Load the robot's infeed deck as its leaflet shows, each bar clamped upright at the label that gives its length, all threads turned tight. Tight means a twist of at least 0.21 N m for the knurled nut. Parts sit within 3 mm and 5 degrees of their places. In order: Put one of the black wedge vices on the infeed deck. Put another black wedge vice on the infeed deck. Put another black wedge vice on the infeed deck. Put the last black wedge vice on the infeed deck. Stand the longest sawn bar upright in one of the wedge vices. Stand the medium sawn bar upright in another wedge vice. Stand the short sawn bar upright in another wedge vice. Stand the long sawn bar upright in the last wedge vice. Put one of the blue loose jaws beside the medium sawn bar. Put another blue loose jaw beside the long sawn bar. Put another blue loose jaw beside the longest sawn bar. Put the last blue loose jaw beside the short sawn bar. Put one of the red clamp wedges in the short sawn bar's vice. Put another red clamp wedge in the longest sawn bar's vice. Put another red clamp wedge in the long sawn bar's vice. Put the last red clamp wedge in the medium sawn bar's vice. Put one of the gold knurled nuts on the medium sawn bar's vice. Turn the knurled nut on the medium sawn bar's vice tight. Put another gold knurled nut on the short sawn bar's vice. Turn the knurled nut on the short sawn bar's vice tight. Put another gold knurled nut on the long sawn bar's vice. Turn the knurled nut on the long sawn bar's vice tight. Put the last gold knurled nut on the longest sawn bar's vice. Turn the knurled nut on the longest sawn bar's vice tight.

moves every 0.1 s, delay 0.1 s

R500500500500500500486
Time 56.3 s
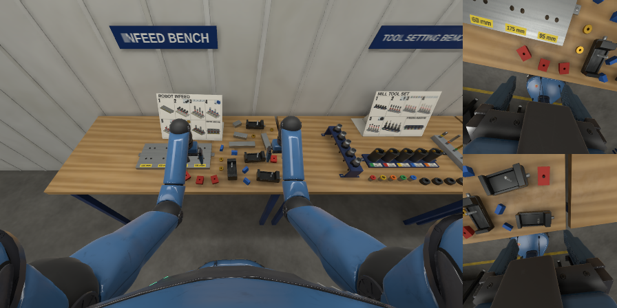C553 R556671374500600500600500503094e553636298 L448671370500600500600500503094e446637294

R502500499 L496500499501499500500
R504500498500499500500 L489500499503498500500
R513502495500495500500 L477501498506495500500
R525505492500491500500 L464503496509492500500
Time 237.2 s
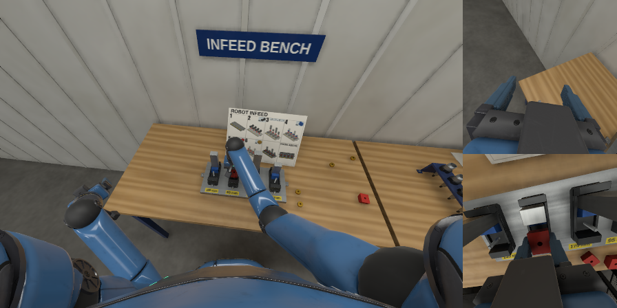C553 R501691365500600502599500488038e533639291 L367646321443560557568495573094e448652239

R500504500
R500505500
R500504500
R500504500
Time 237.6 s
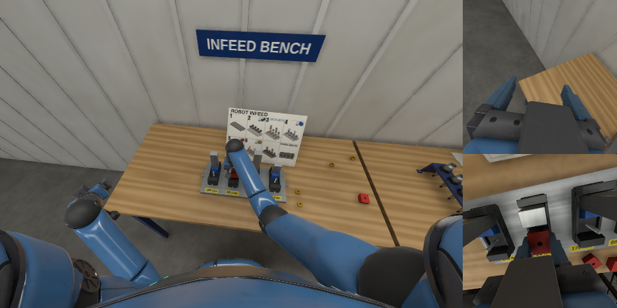C553 R501693365500600502599500488038e533639291 L367646321443560557568495573094e448652239

R500504500
R500505500
R500504500
R500504500
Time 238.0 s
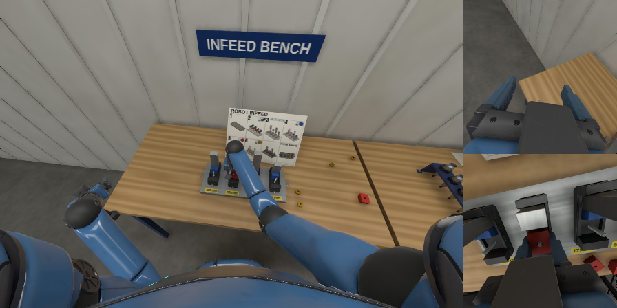C553 R501696365500600502599500488038e533639291 L367646321443560557568495573094e448652239

R500504500
R500505499
R500504499
hold
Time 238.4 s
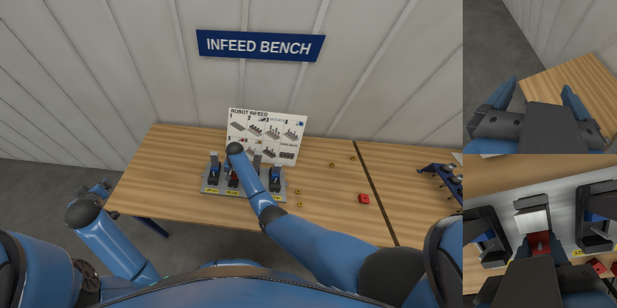C553 R501698365500600502599500488038e533639290 L367646321443560557568495573094e448652239

hold
R500501500500500500511
hold
hold
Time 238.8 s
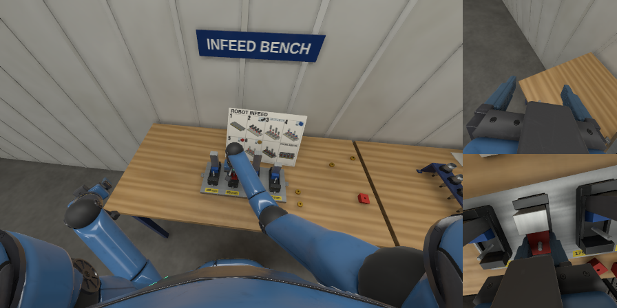C553 R501698365500600502599500488038e533639291 L367646321443560557568495573094e448652239

hold
hold
hold
R501497500
R501492499
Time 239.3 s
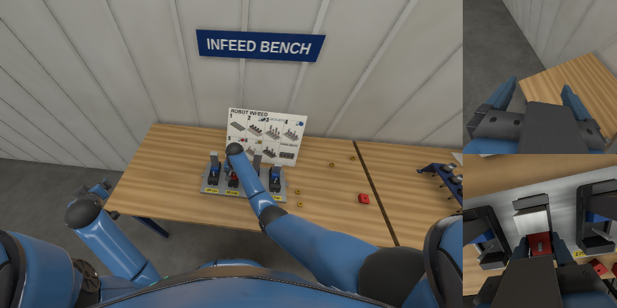C553 R501699365500600502599500488049e533639291 L367646321443560557568495573094e448652239

R501483498
R502476496
R508477489502501500500
R517483479503501500513
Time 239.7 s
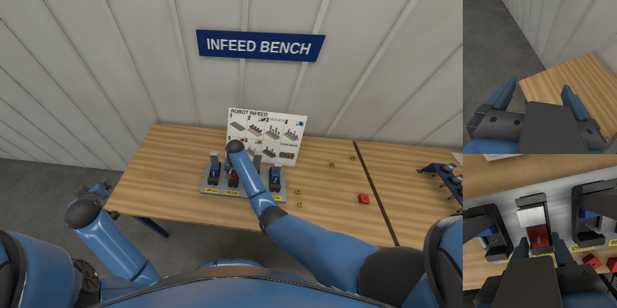C553 R502692364500600502599500488049e533639290 L367646321443560557568495573094e448652239

R527491467505501500500
R534496458507502499500
R539500454509503499500
R540502452511503499500
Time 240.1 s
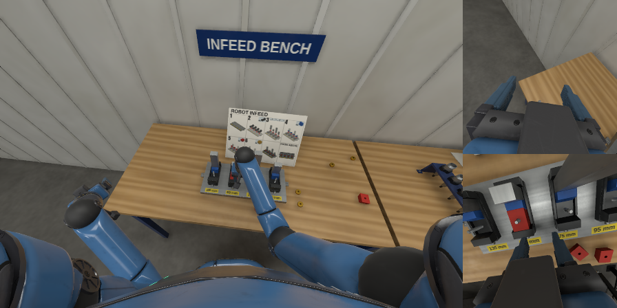C553 R512687351500600510599501486049e541648273 L367646321443560557568495573094e448652239

R540505452511502498500
R541506452511502497500
R542505453511503497500
R542504454510503497500
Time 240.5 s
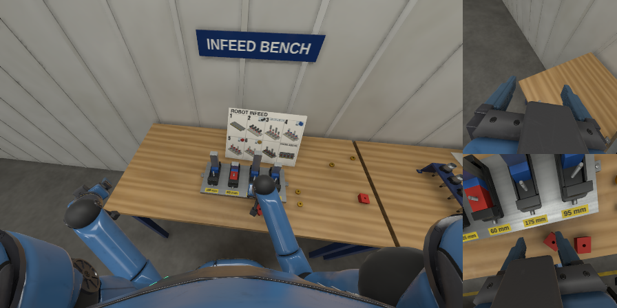C553 R530688331503596526598502482062e553652242 L367646321443560557568495573094e448652239

R540504457509502497500
R536506462507501497500
R527509473504501498500
R517511486502501498500
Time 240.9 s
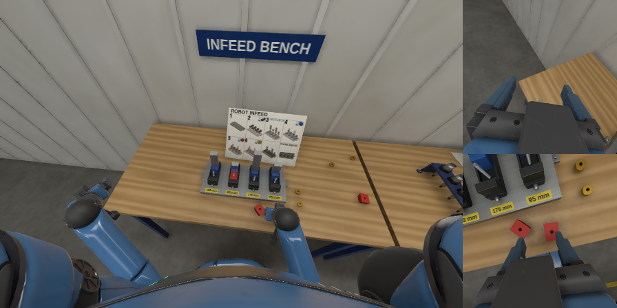C553 R547690312507592539598501480062e559645211 L367646321443560557568495573094e448652239

R509510495501500499500
R504507500
R501503502
R500501501
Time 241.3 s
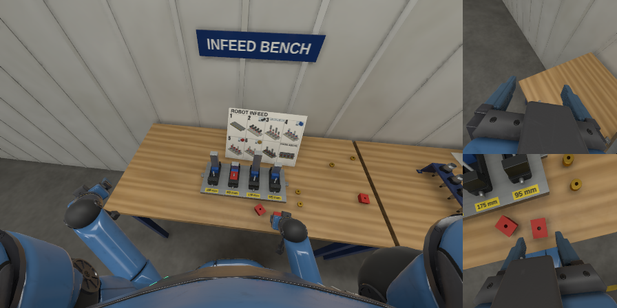C553 R552694308508591541598500479062e557642205 L367646321443560557568495573094e448652239

hold
hold
hold
hold
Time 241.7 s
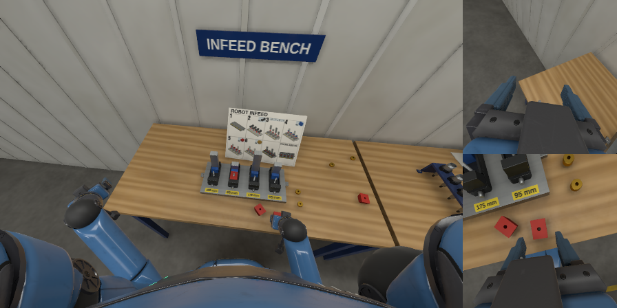C553 R552695308508591541598500479062e557642205 L367646321443560557568495573094e448652239

hold
R500504502
R500509504
R501515507
R502520509500501499500
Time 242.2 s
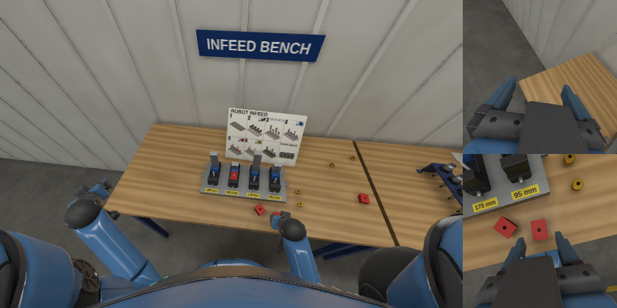C553 R552697309508591541598500479062e556642206 L367646321443560557568495573094e448652239

R502520509
R501516508
R501511504
R501506502
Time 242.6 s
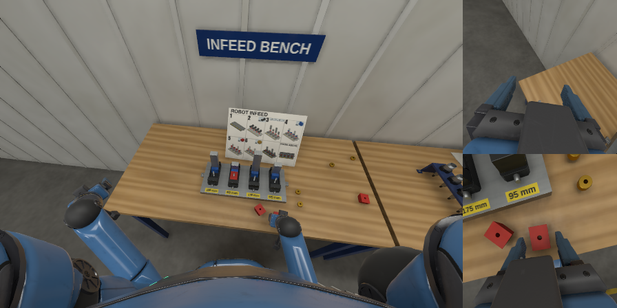C553 R553705313510591541598499478062e556644210 L367646321443560557568495573094e448652239

hold
hold
R500500500500500500460
R500500500500500500460
R500499500500500500460
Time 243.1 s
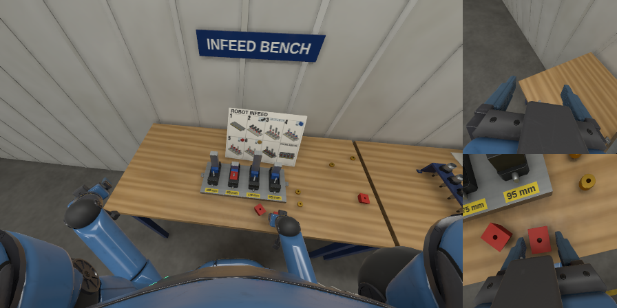C553 R553707314510591541598499478062e555645211 L367646321443560557568495573094e448652239

hold
R500500500500500500460
R500500500500500500462
hold
